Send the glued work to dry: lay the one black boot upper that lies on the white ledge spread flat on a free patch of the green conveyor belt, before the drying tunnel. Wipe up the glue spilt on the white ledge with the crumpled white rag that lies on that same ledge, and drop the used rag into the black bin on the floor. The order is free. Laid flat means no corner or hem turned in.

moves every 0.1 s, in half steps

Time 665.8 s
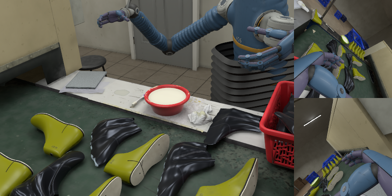C529 R449604642510506401401497490116t515473639i523611642m506611642r489611637e524688764 L569586479411510544537460584116t515527639i523389642m506389642r489389637e736621497

R502496502 L502496502
R502498502
R502500502 L502498502
Re510496500 Le502490500
Re516490502 Le506482501
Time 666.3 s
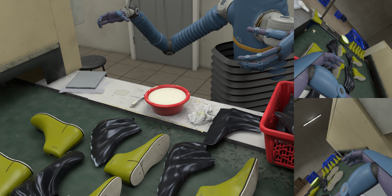C529 R449604642510506401401497490116t515473639i523611642m506611642r489611637e524688765 L569586479411510544537460584116t515527639i523389642m506389642r489389637e736621497

R502496502e520484503 L502496502e506476501
Re524486504 Le506476501
R500502502e524482504 Le508474501
Re526478504 Le510470504
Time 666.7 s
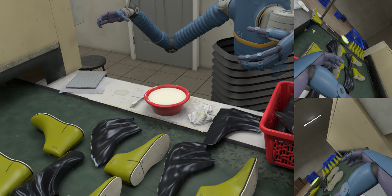C529 R449604642510505401401497490116t515473639i523611642m506611642r489611637e529684765 L569586479411510544537460584116t515527639i523389642m506389642r489389637e738616498

Re528476504 Le510466504
Re530474505 Le510464504
Re530472505 Le510464504
Re530472505 Le510462504
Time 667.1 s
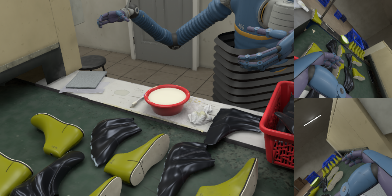C529 R449604642510505401401497490116t515473639i523611642m506611642r489611637e534678767 L569586479411510544537460584116t515527639i523389642m506389642r489389637e740609499

Re528470504 L502498502e510462504
Re528470504 Le508464503
R502498502e526470504 Le508464501
R502498502e524470504 Le506464501
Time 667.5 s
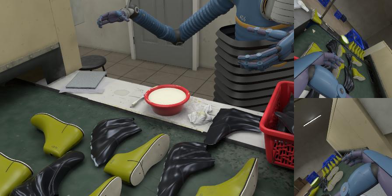C529 R449604642510505401401497490116t515473639i523611642m506611642r489611637e540671768 L569586479411509544537460584116t515527639i523389642m506389642r489389637e742601499

Re524470504 Le506466501
Re522472501 L502496502e506468501
R502496502e520474501 Le504472501
Re516478502 Le504476501
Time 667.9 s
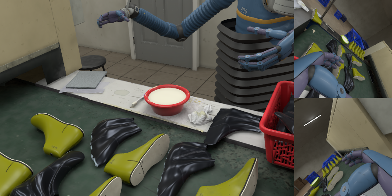C529 R449604642510505401401497490116t515473639i523611642m506611642r489611637e545665768 L569586479411510544537460584116t515527639i523389642m506389642r489389637e743595500

Re512482502 L502494502e502480500
R502496502e508488501 Le502484500
Re506490499
hold
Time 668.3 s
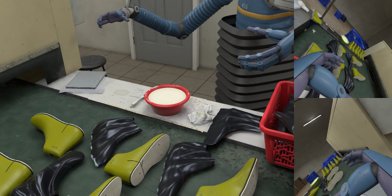C529 R449604642510506401401497490116t515473639i523611642m506611642r489611637e547662769 L569586479411510544537460584116t515527639i523389642m506389642r489389637e744591500

hold
hold
hold
hold
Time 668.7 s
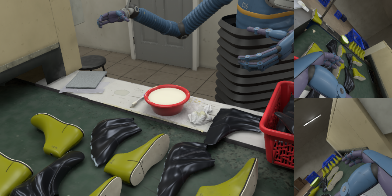C529 R449604641510506401401497490116t515473639i523611642m506611642r489611637e547662769 L569586479411510544537460584116t515527639i523389642m506389642r489389637e744591500

hold
hold
Lr500504501
Lr499528498
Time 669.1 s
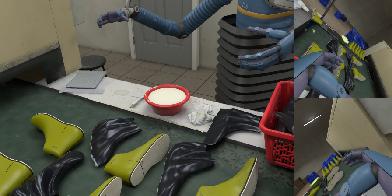C529 R449604642510506401401497490116t515473639i523611642m506611642r489611637e547662769 L569586479411510544537460584116t515527639i523389642m506389642r489389637e744591500

Li501500500r500569474
Lr501572445
Lr503546439
Lr502513459
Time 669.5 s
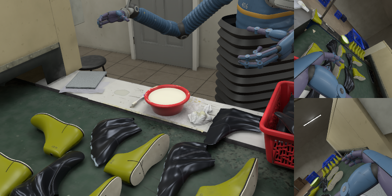C529 R449604641510506401401497490116t515473639i523611642m506611642r489611637e547662769 L569586479411510544537460584116t515527639i524389642m506389642r490464598e744591500

hold
Lr500500495
L500498502498498500500t500498501i500502500m500502500
L494506499495494495500t500495502i500506500m500506500
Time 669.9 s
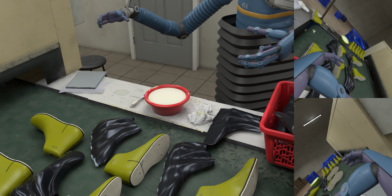C529 R449604641510506401401497490116t515473639i523611642m506611642r489611637e547662769 L569586479410510543536460584116t515527639i524390642m506389642r491469571e744591500

L484518498489490490500t500492502i500509500m500509500
L475528494484486485500t500490502i500510500m500511500
L469536491481482481500t500490501i500511500m500511500
L467538491481480481500t500492503i500511500m500511500e452524460
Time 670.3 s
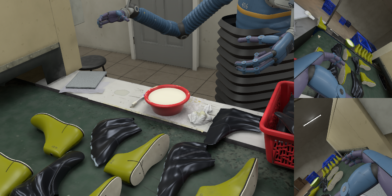C529 R449604641510506401401497490116t515473639i523611642m506611642r489611637e547662769 L564593476409523533524466591099t515516641i524402642m506402642r491469570e738592494

L467542493481478479500t500491501i500501500m500501500
L468544495481476479500t500489503i499503500m500503499r500500498
L470548497483476477500t499500500i500502500m500502500r501500500
L470548499485476477500t500499498i500505500m500505500r500500501
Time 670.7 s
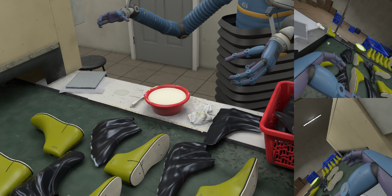C529 R449604641510506401401497490116t515473639i523611642m506611642r489611637e547661769 L557605473410541514504476597084t515506645i523408642m506407641r491469569e727593485

L471552502485476477500t500500497i500504500r500500501e424480443
L475554504488476476500t500494501m500503500
L477556506490474476500t500485503i499508499m500508499r500499497
L478558511494474477500t500501499i501500500m500501500r501500500
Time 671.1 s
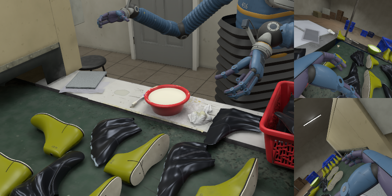C529 R449604641510506401401497490116t515473639i523611642m506611642r489611637e547661769 L551618472417556494483486598075t515503645i523413642m506413642r491468570e710588473

L482562513496472477500t500502498i500501500m500501500r500500501
L485564516498472475500t500507497i501496501m500496501
L487564516500472476500i500498500
L489568519501472478500
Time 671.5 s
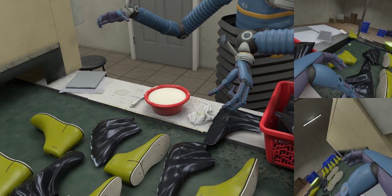C529 R449604641510506401401497490116t515473639i523611642m506611642r489611637e547661769 L549633474431568477462492592079t515506642i524412642m506412642r491468571e688580462

L492568523503472478500
L496566524507472479500
L499558522509474483500
L499546518506478487500
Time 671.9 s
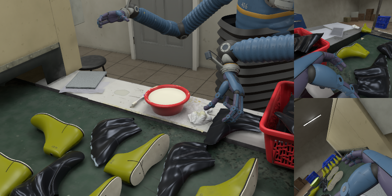C529 R449604641510506401401497490116t515473639i523611642m506611642r489611637e547661769 L548648477446578468443495582080t515506641i524411642m506411642r491468571e665576457

L500530514504486488500
L501512508
L501500504500498498500
hold
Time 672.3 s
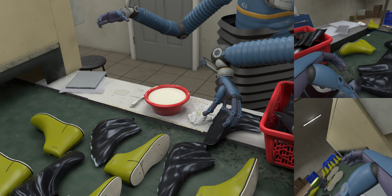C529 R449604642510506401401497490116t515473639i523611642m506611642r489611637e547661769 L548653479452581466438496578080t515506641i524411642m506411642r491468571e658576456

hold
hold
hold
L504494503
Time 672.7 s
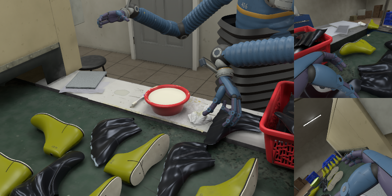C529 R449604642510506401401497490116t515473639i523611642m506611642r489611637e547661769 L548653479452581466438496578080t515506641i524411642m506411642r491468571e657576456

R502496502 L504492503
hold
hold
hold
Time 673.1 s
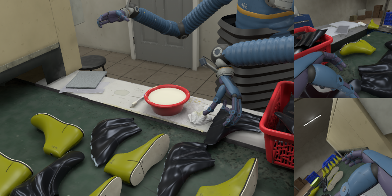C529 R449604642510506401401497490116t515473639i523611642m506611642r489611637e547661769 L548652479452581466438496578080t515506641i524411642m506411642r491468571e658576456

L499516504
L497536504e474496496
L498550502e470498497
L498552502e466500499
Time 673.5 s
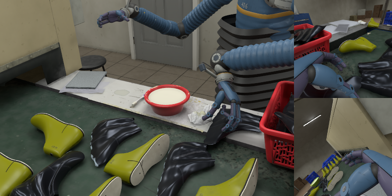C529 R449604642510506401401497490116t515473639i523611642m506611642r489611637e547661769 L548658479452581466438496578080t515506641i524411642m506411642r491468571e654576456

L498556502
L496550501
L498548502
L498538502
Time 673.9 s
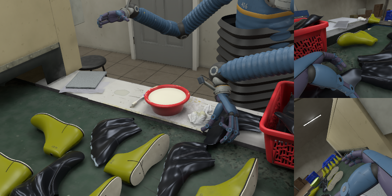C529 R449604642510506401401497490116t515473639i523611642m506611642r489611637e547661769 L547670479452581466438497578080t515506641i524411642m506411642r491468571e648577455

L499520504
L502504502
hold
Lt500499500i500502500m500502500
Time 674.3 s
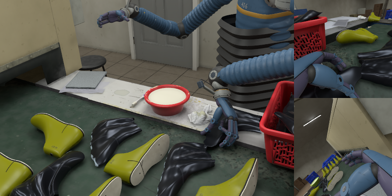C529 R449604642510506401401497490116t515473639i523611642m506611642r489611637e547661769 L547674479452581466438496578080t515506641i524411642m506411642r491468571e646577455

Lt500495501i500505500m500505500
Li500505500
Lt500495501i500505500m500505500
Lt500495501i500505500m500505500
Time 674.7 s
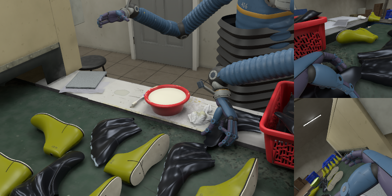C529 R449604642510506401401497490116t515473639i523611642m506611642r489611637e547661769 L547674479452581466438496578072t515503642i524416642m506416642r491468571e646577455

Lt500495501i500505500m500505500
Lt500495501i500505500m500505500
Lt500495501i500505500m500505500
Lt499495501i500505500m500505500
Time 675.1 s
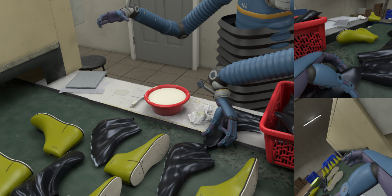C529 R449604642510506401401497490116t515473639i523611642m506611642r489611637e547661769 L547674479452581466438496578062t516499643i524420642m506423642r491468570e646577455

Lt499495501i500505500m501505500
Li499506500m501505500
Lt500495501m500505500
Li499501500m500506500
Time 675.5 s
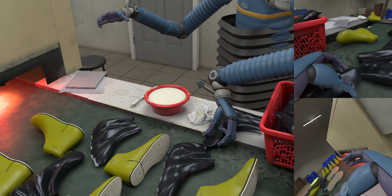C529 R449604642510506401401497490116t515473639i523611642m506611642r489611637e547661769 L547674479452581466438496578056t515497643i524421643m507429642r491468570e646577455

Li500501499m500506499
Lt499495500m500506499
Lm500505500
Li500501500m500505500
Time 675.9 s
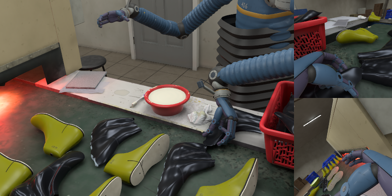C529 R449604642510506401401497490116t515473639i523611642m506611642r489611637e547661769 L547674479452581466438496578052t516495643i524421642m506434642r491468570e646577455

Lt499501500m500505500
Lm500506499
Lm500506499
Lm500507499
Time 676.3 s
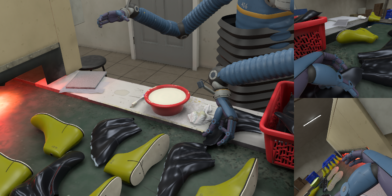C529 R449604642510506401401497490116t515473639i523611642m506611642r489611637e547661769 L547674479452581466438496578050t516496644i524422642m506439643r491469570e646577455

Li500499500m500506499
Lm500507499
Lm500507499
Lt499500500m500507499
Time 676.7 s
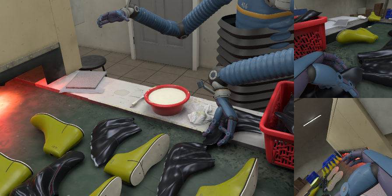C529 R449604642510506401401497490116t515473639i523611642m506611642r489611637e547661769 L547674479452581466438496578049t516496643i524421642m507443643r491469570e646577455

Lm500507499
Lm500507499
Lt499500500m500508499
Lt499495501i499503500m499504498
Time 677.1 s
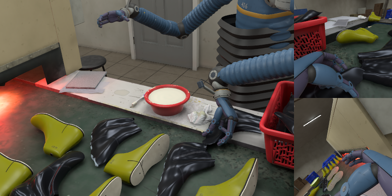C529 R449604642510506401401497490116t515473639i523611642m506611642r489611637e547661769 L547674479452581466438496578048t516497643i524421642m507447644r491469570e646577455

Lt500487502i499507499m499507495r500499497
Lt500479503i499510498m499510493r500500496
Lt500477502i499509498m500511494r500500496
Lt499479502i500507499m500511496r500499497
